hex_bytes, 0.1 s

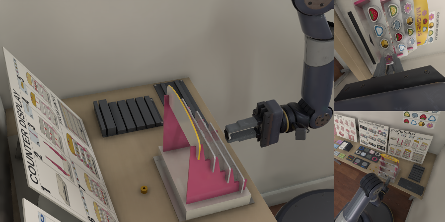R 172 718 769, -95 8 -30, -8 -100 -3, 22. Base. Camera 788, 2 65 76, 100 -3 0

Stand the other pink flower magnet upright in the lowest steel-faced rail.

7FA7F684A800800800D74800800800
